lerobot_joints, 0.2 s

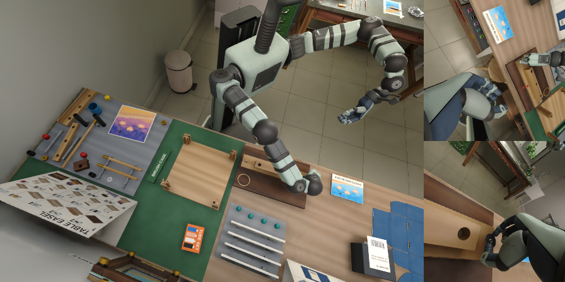R joints 104 4 9 45 -50 -54 -58, 588 -70 38, 1 0 -100, -15 99 0, 11, tips 14 22 91, 15 55 92, 5 38 54, -9 36 48. L joints 130 50 64 95 55 -52 33, 474 141 244, -32 -91 -27, -39 -14 91, 20, tips 12 -23 105, 18 -55 105, 4 -55 105, -10 -56 102. Torso joints 647. Base. Camera 526 -590 962, -33 26 -91, 55 83 3
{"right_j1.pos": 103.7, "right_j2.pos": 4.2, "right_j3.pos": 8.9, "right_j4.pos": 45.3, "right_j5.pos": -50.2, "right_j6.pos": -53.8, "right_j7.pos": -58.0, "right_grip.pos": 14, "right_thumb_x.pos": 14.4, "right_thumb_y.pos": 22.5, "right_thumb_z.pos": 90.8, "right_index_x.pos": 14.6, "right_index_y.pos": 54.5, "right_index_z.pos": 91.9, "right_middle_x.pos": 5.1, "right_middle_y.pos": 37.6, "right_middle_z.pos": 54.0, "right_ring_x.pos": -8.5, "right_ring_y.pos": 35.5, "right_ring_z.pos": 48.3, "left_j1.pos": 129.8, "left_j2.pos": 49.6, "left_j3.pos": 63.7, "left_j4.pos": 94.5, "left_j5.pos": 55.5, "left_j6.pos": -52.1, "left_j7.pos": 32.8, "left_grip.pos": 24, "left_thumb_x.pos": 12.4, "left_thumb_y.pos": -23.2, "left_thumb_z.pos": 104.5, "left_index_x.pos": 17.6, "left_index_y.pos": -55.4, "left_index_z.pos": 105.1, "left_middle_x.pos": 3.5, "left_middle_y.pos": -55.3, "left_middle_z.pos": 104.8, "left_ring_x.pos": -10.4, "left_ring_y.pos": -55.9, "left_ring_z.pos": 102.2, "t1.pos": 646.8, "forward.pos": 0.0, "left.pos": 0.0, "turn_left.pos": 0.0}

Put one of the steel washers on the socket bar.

{"right_j1.pos": 103.2, "right_j2.pos": 4.1, "right_j3.pos": 8.6, "right_j4.pos": 45.2, "right_j5.pos": -50.1, "right_j6.pos": -53.4, "right_j7.pos": -58.3, "right_grip.pos": 0, "right_thumb_x.pos": 14.2, "right_thumb_y.pos": 26.7, "right_thumb_z.pos": 88.9, "right_index_x.pos": 15.6, "right_index_y.pos": 49.1, "right_index_z.pos": 89.7, "right_middle_x.pos": 5.1, "right_middle_y.pos": 37.7, "right_middle_z.pos": 54.0, "right_ring_x.pos": -8.5, "right_ring_y.pos": 35.5, "right_ring_z.pos": 48.3, "left_j1.pos": 129.8, "left_j2.pos": 49.7, "left_j3.pos": 63.7, "left_j4.pos": 94.5, "left_j5.pos": 55.5, "left_j6.pos": -52.1, "left_j7.pos": 32.8, "left_grip.pos": 24, "left_thumb_x.pos": 12.3, "left_thumb_y.pos": -23.2, "left_thumb_z.pos": 104.5, "left_index_x.pos": 17.6, "left_index_y.pos": -55.6, "left_index_z.pos": 105.1, "left_middle_x.pos": 3.5, "left_middle_y.pos": -54.7, "left_middle_z.pos": 104.9, "left_ring_x.pos": -10.5, "left_ring_y.pos": -55.7, "left_ring_z.pos": 102.2, "t1.pos": 646.7, "forward.pos": 0.0, "left.pos": 0.0, "turn_left.pos": 0.0}
